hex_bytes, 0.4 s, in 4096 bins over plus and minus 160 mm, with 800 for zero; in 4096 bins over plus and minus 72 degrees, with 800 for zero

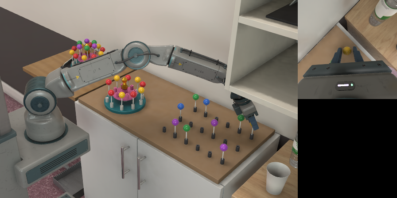R 406 881 1237, 44 90 6, 13 0 -99, 36. Base. Camera 976, 1 53 85, 100 -1 0

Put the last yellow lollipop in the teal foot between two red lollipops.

7FF802806800800800CF8800800800
